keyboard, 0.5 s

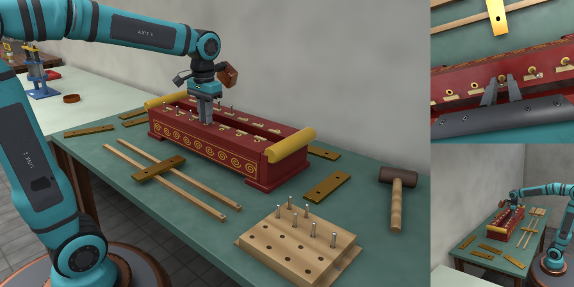R -43 388 988, 0 100 0, -69 0 72, 22. Camera 1280, -1 43 90, 100 3 0

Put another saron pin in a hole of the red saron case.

> d3 r47 s7
